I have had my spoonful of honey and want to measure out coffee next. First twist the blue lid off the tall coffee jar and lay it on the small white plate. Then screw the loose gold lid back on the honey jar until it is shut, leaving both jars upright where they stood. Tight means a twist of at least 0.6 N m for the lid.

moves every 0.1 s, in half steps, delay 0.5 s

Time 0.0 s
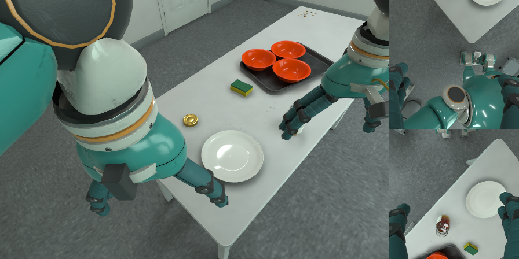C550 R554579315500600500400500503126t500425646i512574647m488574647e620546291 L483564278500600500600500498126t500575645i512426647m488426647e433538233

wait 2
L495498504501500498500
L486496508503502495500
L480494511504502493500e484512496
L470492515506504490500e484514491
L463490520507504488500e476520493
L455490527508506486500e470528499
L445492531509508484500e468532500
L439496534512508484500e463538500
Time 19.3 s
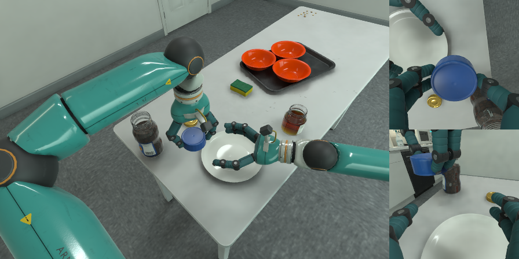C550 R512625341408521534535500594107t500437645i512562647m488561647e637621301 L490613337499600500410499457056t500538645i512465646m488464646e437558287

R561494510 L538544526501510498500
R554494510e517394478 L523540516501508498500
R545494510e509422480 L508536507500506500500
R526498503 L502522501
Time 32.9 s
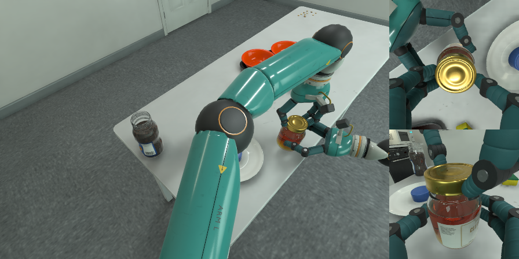C550 R563634353414520547548501588061t500461645i512539647m488540647e667622273 L561621356500600500401500486049t500536645i512468646m488472646e505567307

L504504498500590500500
L502504497499590502500
L502504497499590502500
L500502496500590500500
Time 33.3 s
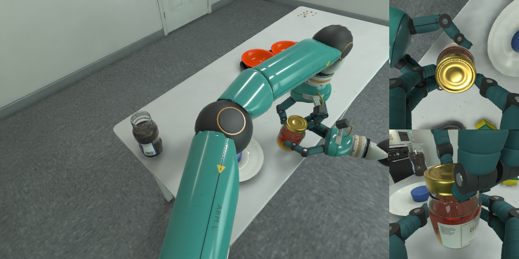C550 R563634353414520547548501588061t500461645i512539647m488540647e667622273 L562621356500600500402500518049t500536645i512468646m488472646e505568307

L500502496500590500500
L499504497500590500500
L499504497500590500500
L497502498500590500500
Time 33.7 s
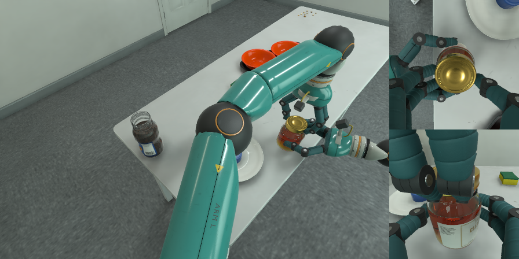C550 R563634353414521547548501588061t500461645i512539647m488540647e667622273 L562621355500600499435500576049t500536645i512468646m488472646e505570308

L497502498500592500500
L497502498501590498500
L497502498501590498500
L496502500503590499500
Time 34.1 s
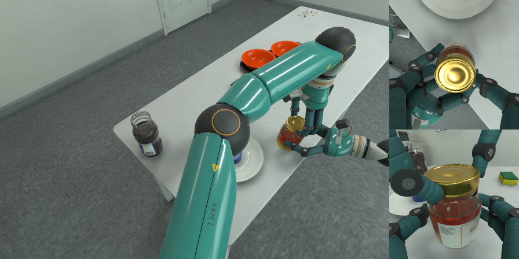C550 R563634353414520547548501587061t500462645i512539647m488540647e667622273 L563621354500600499497501600049t500536645i512468646m488472646e505571309

L497502501503590499500
L497502501500590500500
Rt500533490i500471493m500469493 L497502501500590500500
L497502501501590498500
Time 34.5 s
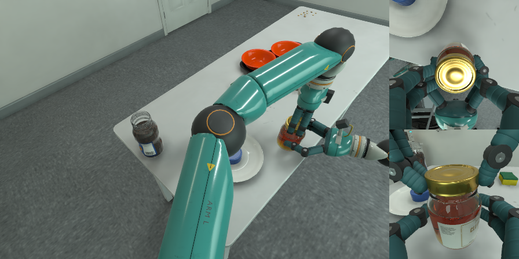C550 R563634353414520547548500587061t500462645i512539647m488540647e667622273 L562621353500600499560501580049t500536645i512468646m488472646e503572309

L496500502499590497500
L498502503500590500500
L500502504501588498500
L499502502499586497500
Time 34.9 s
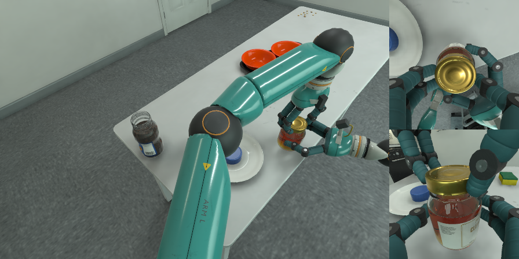C550 R563634353414521547549500587061t500462645i512539647m488541646e667622273 L561622353499600499597501524049t500536645i512468646m488472646e502573310

L499502502498576499500
L501502503500564500500
L502502504501554498500
L501502503499550497500
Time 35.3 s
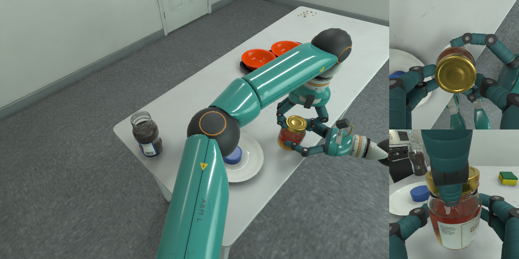C550 R563634353414521547549501587061t500462645i512539647m488540647e667622273 L560622353499600500590501457049t500536645i512468646m488472646e501575310

L501502503498548499500
L502502501500544500500
L502502501500540500500
L502502501500538500500
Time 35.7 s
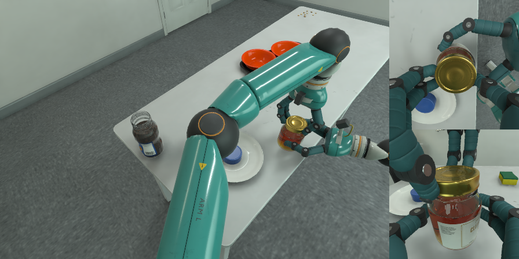C550 R563634353414521547549501587061t500462645i512539647m488540646e667622273 L560622354499600500556501417049t500536645i512468646m488472646e501576311

L502502501500534500500
Rm500472494 L500502500500526500500
R500498500500500500500 L500500500500496500500
Li500529490m500518494
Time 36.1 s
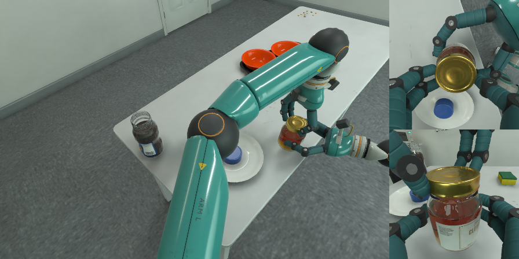C550 R564634353415520548549501587060t500462645i512538646m488540646e667622273 L559622354500600500526500403049t500536645i512468646m488473646e501576311

hold
hold
hold
L501498498t500475493i500522494m500514496
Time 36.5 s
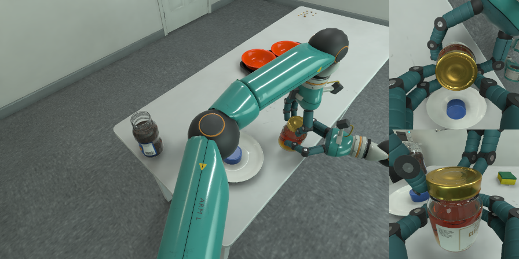C550 R564634353415520549550501587060t500462645i512538646m488539646e667621273 L559622355500600500508500400046t500535645i512468646m488476646e501577311

Lt500491499i500508499m500505499
L503498499t500501500i500499500m500499500
Lt500502500i500498500m500498500
Lt500503500i500497500m500497500
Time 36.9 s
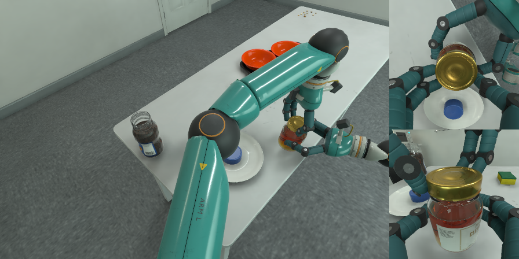C550 R564634353415520548550501587059t500463644i512539646m488540646e667621273 L559622355500600500512500401046t500535645i512468646m488476646e501577311

L501498498t500503500i500496500m500496500
L501488498t500512500i500488500m500480500
L500474500t500518500i500485500m500472499
L498460499t500512500i500487500m500478500
R503500502500502500500 L498452496t500504500m500490500
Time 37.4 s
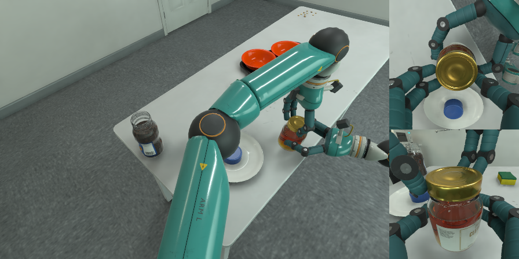C550 R564634353415520549550501587059t500463644i512539646m488540646e667621273 L560622355500600500513500401051t500538645i512466646m488474646e501577311

R510500519500508500500 L493446489
R519500536498516499500 L488446481m500502500
R521500540499518497500 L487458483
R520500534501514498500e497482510 L492476486m500501500
